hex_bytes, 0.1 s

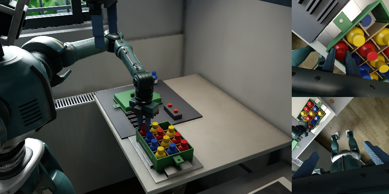R -94 187 630, 0 100 0, -13 0 -99, 110. L -12 648 890, 0 100 0, 83 0 -55, 23. Base. Camera 1597, 0 49 87, 100 1 0

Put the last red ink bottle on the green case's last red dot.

8008008008008008000007FF7FF80C800800800AD0800800800
